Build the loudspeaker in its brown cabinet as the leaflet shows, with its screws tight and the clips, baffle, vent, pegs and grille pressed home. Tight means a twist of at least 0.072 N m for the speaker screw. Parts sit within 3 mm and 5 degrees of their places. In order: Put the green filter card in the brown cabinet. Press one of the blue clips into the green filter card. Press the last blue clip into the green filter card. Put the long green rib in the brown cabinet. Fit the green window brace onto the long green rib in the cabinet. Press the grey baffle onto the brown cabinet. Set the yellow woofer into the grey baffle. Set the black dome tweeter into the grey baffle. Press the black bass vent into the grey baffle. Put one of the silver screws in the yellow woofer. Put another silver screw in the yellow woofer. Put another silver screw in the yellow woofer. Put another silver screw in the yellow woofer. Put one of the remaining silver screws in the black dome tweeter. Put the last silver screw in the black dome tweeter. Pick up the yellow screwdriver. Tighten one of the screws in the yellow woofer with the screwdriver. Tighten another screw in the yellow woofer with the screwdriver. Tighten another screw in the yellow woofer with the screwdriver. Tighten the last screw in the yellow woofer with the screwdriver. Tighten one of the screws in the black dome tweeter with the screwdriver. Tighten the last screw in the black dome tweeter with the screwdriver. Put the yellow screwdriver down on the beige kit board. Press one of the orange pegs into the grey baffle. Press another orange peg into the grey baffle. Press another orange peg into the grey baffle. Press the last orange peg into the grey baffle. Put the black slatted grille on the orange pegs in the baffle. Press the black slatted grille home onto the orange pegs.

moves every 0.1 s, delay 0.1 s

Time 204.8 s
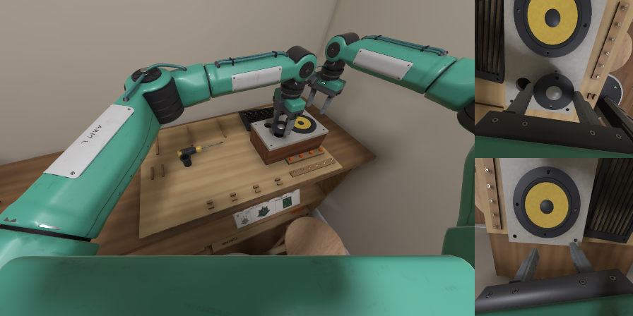C551 R580596397500600500440501580056e624539315 L539597371501600501538501408071e454546334 E500550

hold
L499499499
L499503499500500499500
L499508499499499499500
L499512499
L499514499
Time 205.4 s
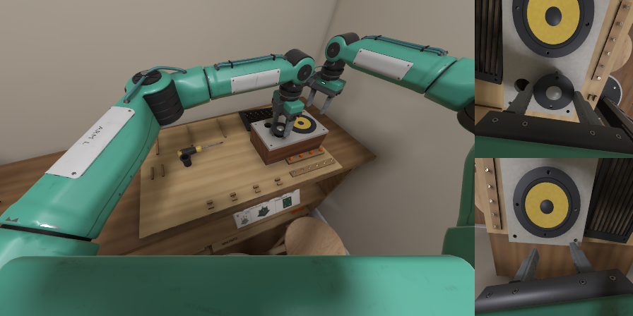C551 R580596397500600500440501580056e624539315 L539600371501600500539500408071e453547334 E500550

L499514499
L499511499
L499505499
hold
hold
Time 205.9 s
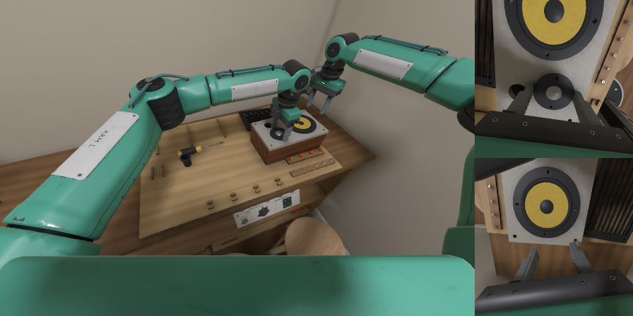C551 R580596397500600500440501580056e624539315 L539605371501600500539500408071e453551335 E500550

L499500498500500500513
hold
hold
hold
L498495500
L497488499
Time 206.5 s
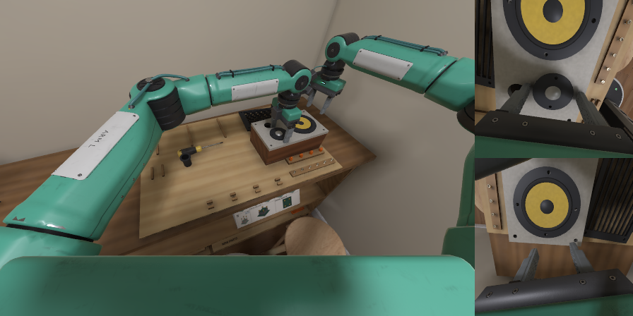C551 R580596397500600500440501580056e624539315 L539605371501600500539500408084e453551335 E500550

L487485497e488492501
L470490493e468494503
L454496491e454497504
L447501489500501500500e447502502
L445503489e446502499
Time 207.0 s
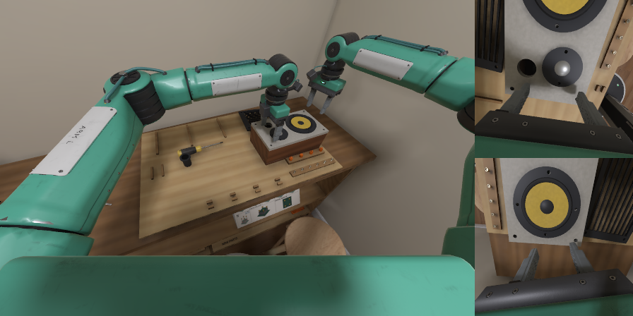C551 R580595397500600500440501580056e624539315 L528601369501600501539500408084e441548336 E500550

L445506488
L446507488499500500478
L446509489
L446509489500501500500e449505487
L446509489
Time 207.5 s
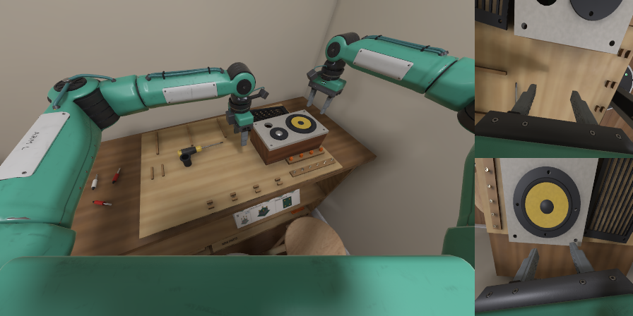C551 R581595397500600500440501580056e624539315 L498605362502600500538500408062e412550333 E500550

L446509489
L446509489499500501500
L446509489e455504477
L447510489500501501500
L447510489
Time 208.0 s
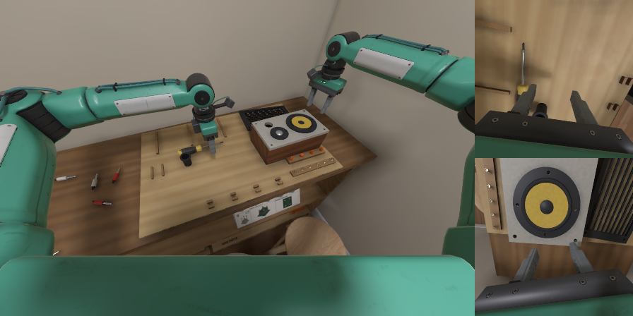C551 R581595397500600500440501580056e624539315 L470610356501600500537500407062e387552322 E500550

L448509489
L455507490
L467505492
L481503495e487499488
L492501498
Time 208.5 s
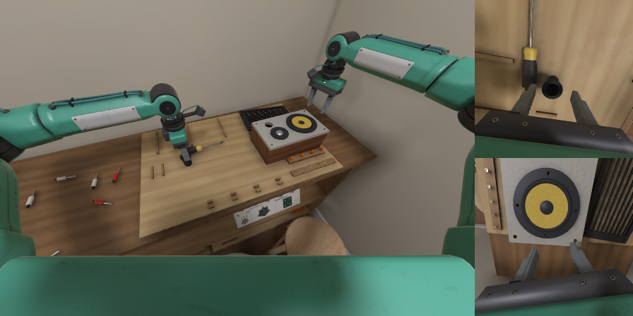C551 R581595397501600500440501580056e625539315 L449614352501600501537500407062e368555307 E500550

hold
hold
hold
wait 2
L501499500
hold
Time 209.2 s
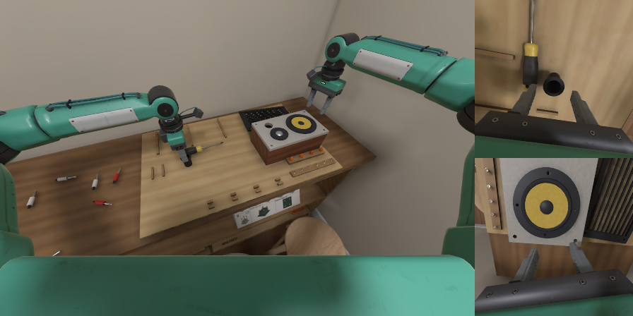C551 R581596397501600500440501580056e624539315 L447615351501600501537500407062e366555306 E500550

hold
hold
L500505498500501500500
L500510498
L500513499
L500511499
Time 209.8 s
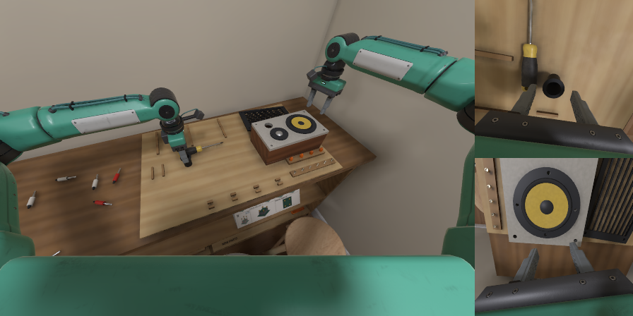C551 R581596397500600500440501580056e624539315 L447617352501600500536500407062e367556306 E500550

L500507499
hold
hold
hold
L500499499499500500460
L500499499499500500460
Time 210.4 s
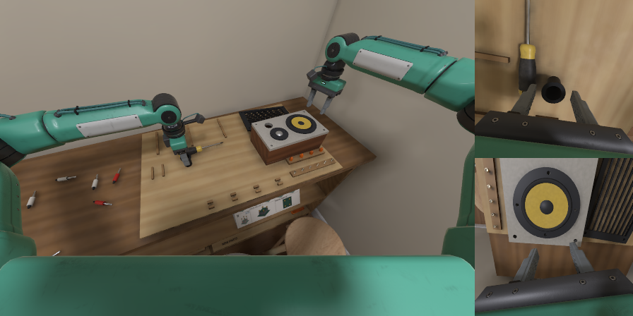C551 R581596397501600500440501580056e624539315 L447621351501600500536500407062e367558306 E500550

L500499499500500500460
L500499499501500500490
L499499499500500500490
L499499499500500500490
L500493499
